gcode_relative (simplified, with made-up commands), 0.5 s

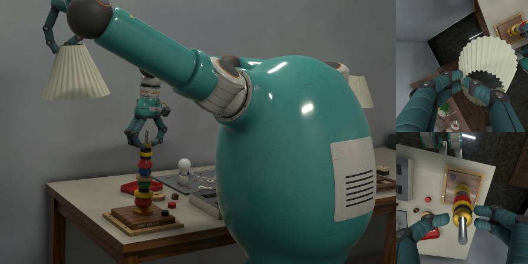R 369 149 225, 1 1 -100, -8 100 1, 36, tips 0 -27 129, 12 26 130, -12 26 131. L 390 424 502, 13 17 -98, -61 -76 -22, 0, tips 0 8 145, 12 -6 146, -12 -6 146. Base. Camera -885 1181 601, 70 -69 -19, -69 -72 7

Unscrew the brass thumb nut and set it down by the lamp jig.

T1 G91 G1 X-0.2 Y1.2 Z0.0 A0.1 B0.6 C-60.8 S36.2
